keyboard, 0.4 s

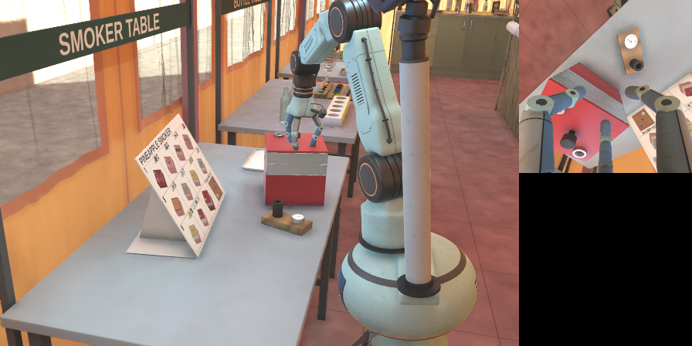R 142 539 1642, 0 100 2, -99 0 -14, 65, tips 0 -41 147, 35 21 147, -35 21 147. Base. Camera 785, 1 37 93, 100 -2 0

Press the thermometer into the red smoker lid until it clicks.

> f79 s70 e8
